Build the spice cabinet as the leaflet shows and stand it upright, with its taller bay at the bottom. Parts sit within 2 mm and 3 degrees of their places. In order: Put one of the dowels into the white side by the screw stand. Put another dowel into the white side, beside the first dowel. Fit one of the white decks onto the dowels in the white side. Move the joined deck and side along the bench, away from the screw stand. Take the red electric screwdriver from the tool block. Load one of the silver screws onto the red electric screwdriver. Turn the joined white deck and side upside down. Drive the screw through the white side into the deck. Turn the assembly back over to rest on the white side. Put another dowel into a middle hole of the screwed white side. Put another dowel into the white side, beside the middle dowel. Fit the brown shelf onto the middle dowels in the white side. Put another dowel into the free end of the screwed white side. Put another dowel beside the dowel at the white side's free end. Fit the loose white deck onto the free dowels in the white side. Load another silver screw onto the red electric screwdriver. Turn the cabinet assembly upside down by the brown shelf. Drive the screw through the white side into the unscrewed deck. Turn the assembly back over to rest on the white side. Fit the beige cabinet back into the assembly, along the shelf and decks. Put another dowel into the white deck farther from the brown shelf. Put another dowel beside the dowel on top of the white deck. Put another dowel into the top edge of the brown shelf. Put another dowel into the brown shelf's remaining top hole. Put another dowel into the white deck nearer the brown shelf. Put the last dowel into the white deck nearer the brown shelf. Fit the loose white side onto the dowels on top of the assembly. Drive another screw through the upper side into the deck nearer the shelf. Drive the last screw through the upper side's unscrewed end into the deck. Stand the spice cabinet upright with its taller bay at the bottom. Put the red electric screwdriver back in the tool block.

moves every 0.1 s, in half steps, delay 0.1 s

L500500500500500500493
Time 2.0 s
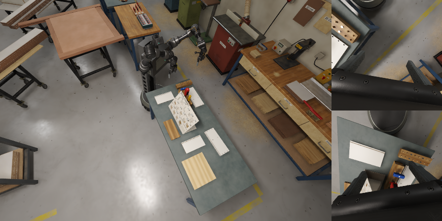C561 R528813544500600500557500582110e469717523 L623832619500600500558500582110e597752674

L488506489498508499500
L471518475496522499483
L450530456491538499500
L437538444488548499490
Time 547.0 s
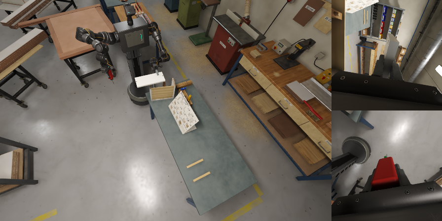C561 R359768495500600499469499405042e315691544 L481790514527501404499400499016e504818616

B501502461
R506496500 L507498503 B501502470
B501502483
R506496502 L505496504
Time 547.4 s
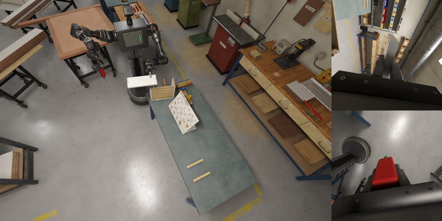C561 R343768500500600499460499408042e306691551 L466790507517500402499400499016e501818607

hold
hold
L501498503
R499498502
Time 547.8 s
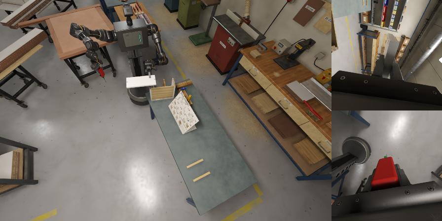C561 R343768501500600499459499409042e306691551 L466790506517500401499400499016e501818607

hold
hold
hold
hold
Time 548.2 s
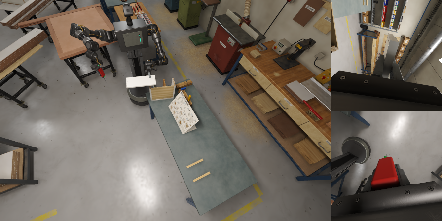C561 R342768501500600499459499409042e306691551 L466790506517501401499400499016e501818607

L527506515500500500500 B500500500
L556514527
L585524541
L602526547497498503500
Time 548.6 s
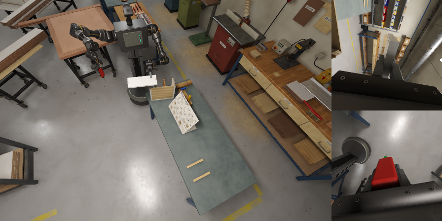C561 R342768500500600499459499409042e306691551 L472792509516501401498400498016e510818613

L609530552497496503500e599480582
L609528552e596470583
L605532550e591464586
L607532551e586458590
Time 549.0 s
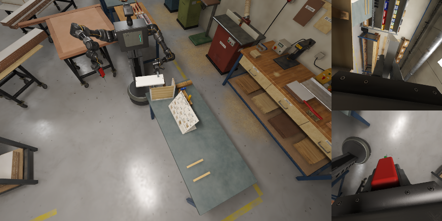C561 R343768501500600499459499409042e306691551 L496799520517501402499400499016e530812631

L607530551497498503500e574454586
L605530550499496504500e563454582
L592530541e545462566
L569530532e530472548
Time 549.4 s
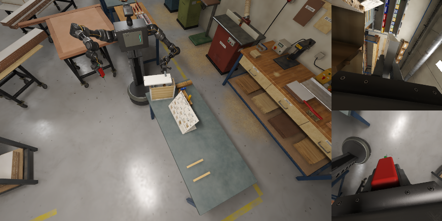C561 R343768501500600499459499409042e306691551 L514805529518501402499400499016e543803647

L540534518
L518536510497500501500
L505538504
L501534503
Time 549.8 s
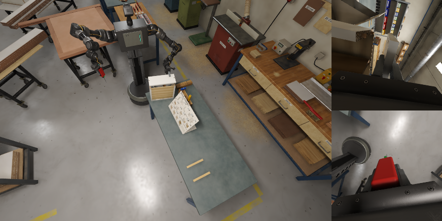C561 R343768501500600499459499409042e306691551 L521812532518500402499400499016e545802651

L499522502
L499508502
hold
hold
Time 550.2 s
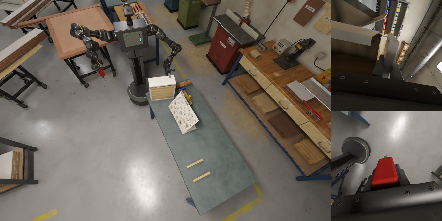C561 R343768501500600499459499409042e306691551 L522817532519501402499400499016e544804651

L498506499496500505500
L499514497496502507500
L499514497496502507500
hold
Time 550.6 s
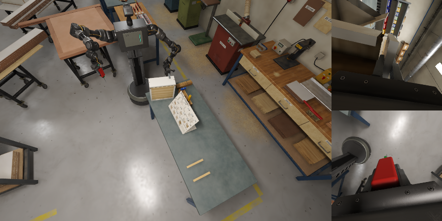C561 R343768501500600499459499409042e306691551 L522819531518500402501400500016e543805651

hold
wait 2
L499498502499498502500
hold
hold
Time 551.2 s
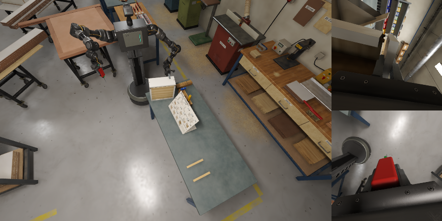C561 R343768501500600499459499409042e306691551 L521819531519500402501400500016e542805651

L499496502497500503500
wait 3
L500498500
L500500500
L500502500
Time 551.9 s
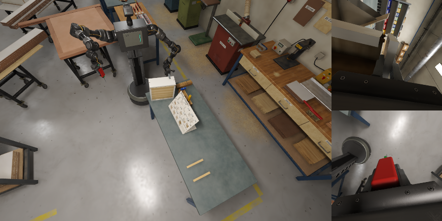C561 R343768501500600499459499409042e306691551 L522819531519500402501400500016e542805650

L499506502
L499508502
L499510502
L499510502
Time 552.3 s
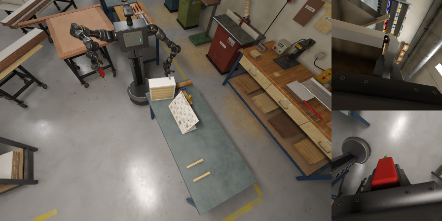C561 R343768501500600499459499409042e306691551 L522821531519500402501400500016e542806650

L499512502
L499514502
L500516500
L500520500
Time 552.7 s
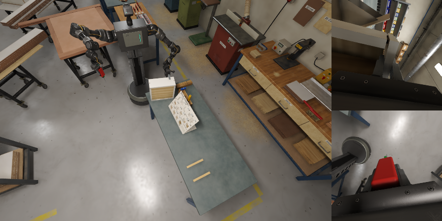C561 R342768501500600499459499409042e306691551 L521822531519499402501400501016e541807650

L500524500
L500528500
L501500498
hold
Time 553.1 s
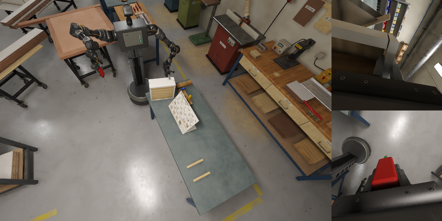C561 R342768501500600499459499409042e306691551 L521823531519499402501400501016e541807650

hold
L500498500
hold
hold
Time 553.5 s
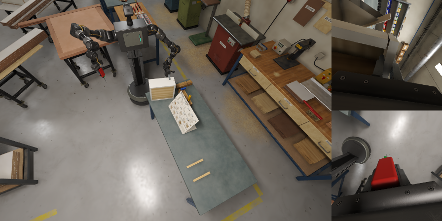C561 R343768501500600499459499409042e306691551 L522823531518500402501400501016e541807651

L499498502500500500500
hold
hold
hold
L499498502500500500518
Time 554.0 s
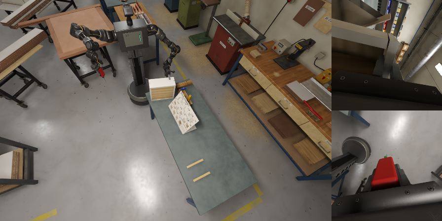C561 R343768501500600499459499409042e306691551 L522823531518500402501400501016e541807651

hold
hold
hold
L499502508
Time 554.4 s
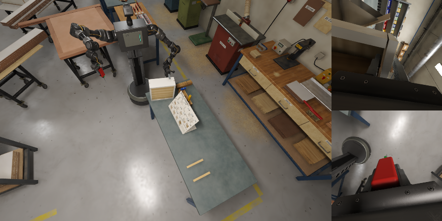C561 R343768501500600499459499409042e306691551 L521822531518500402501400501034e541807651

L494502532499500502500
L489502558
L485500571
L486490567500504494500
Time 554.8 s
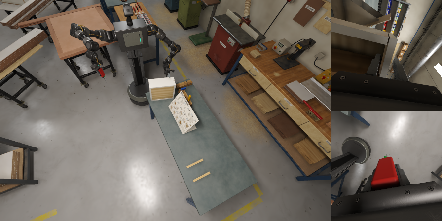C561 R343768501500600499459499409042e306691551 L520823540518500402502400501034e542807657

L491472539501516479500
L496456511501526466500
L501444492501534458500
L500440487505538455500
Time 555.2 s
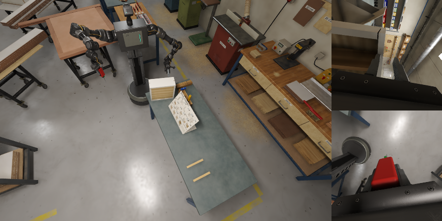C561 R343768501500600499459499409042e306691551 L518815545503498400483401501034e549796663

L500440487504538451500
L498442489504538451500
L498450489503538453500
L501456490503540453500
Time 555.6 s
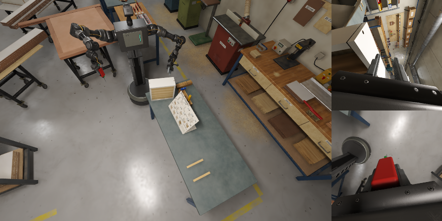C561 R343768501500600499459499409042e306691551 L518803542475505403450414508034e557780664

L501462490501540452500
L503468491501540452500
L503474491501538454500
L505476491501538454505
